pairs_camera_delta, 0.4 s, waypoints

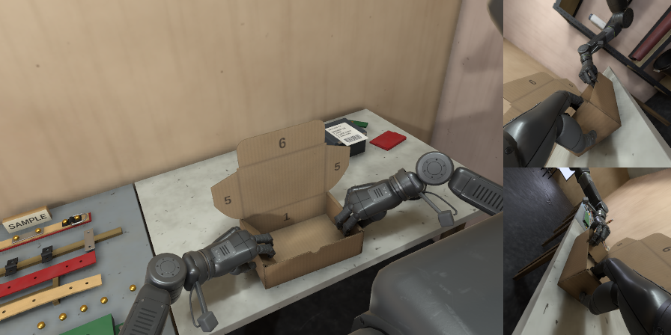R 227 140 836, -25 63 73, -94 2 -34, 7, tips 16 38 123, 24 58 125, 6 61 125, -10 43 54, -22 41 51. L 17 197 784, 45 32 84, -71 69 12, 29, tips 14 -26 123, 23 -70 125, 6 -71 124, -10 -41 61, -22 -40 55. Base. Camera 658, -10 -81 -58

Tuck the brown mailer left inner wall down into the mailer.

R: position x=+1 y=+6 z=+2 rotation rx=-0.4 ry=+0.4 rz=-0.9 grip=-7 thumb thumb_x=+1 thumb_y=+6 thumb_z=-2 index index_x=-1 index_y=-5 index_z=-2 middle middle_x=+0 middle_y=-6 middle_z=-3 ring ring_x=-1 ring_y=+0 ring_z=+2 little little_x=+1 little_y=+0 little_z=+0 | L: position x=+6 y=+14 z=+9 rotation rx=-2.6 ry=-2.5 rz=+4.4 grip=-7 thumb thumb_x=+1 thumb_y=-4 thumb_z=+0 index index_x=+0 index_y=+3 index_z=+0 middle middle_x=+0 middle_y=+3 middle_z=+0 ring ring_x=+0 ring_y=+0 ring_z=+0 little little_x=+0 little_y=+0 little_z=+0 | base forward=+0 left=+0 turn_left=+0.0
